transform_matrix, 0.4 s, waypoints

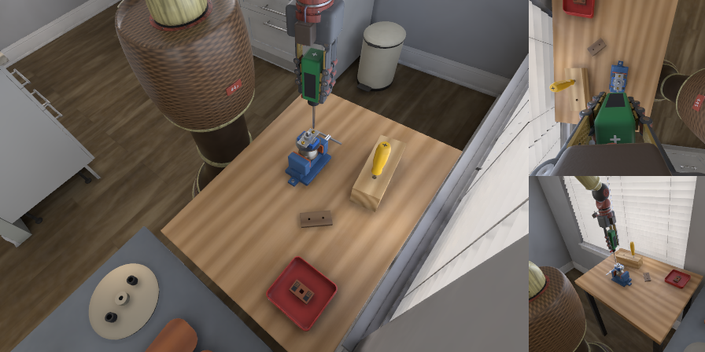R 511 4 281, 2 -2 -100, -97 -24 -1, 41. Camera 840 -403 737, -46 31 -83, 71 70 -13
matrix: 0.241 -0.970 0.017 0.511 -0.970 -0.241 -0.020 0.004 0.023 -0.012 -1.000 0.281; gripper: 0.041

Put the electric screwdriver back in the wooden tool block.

matrix: 0.216 -0.976 0.022 0.637 -0.976 -0.217 -0.029 0.084 0.033 -0.015 -0.999 0.245; gripper: 0.032
